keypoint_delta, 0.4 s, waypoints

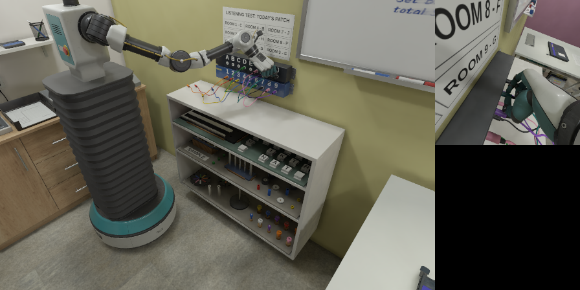R 237 511 1282, 24 93 27, 72 2 -69, 0, tips 15 36 107, 19 58 110, 7 45 62, -10 43 56, -22 42 51. Base. Camera 1549, -2 58 81, 100 3 0

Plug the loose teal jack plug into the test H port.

R499502502495500507506500495t499493500i499503499m500500500r500500500l501499500 B500500500
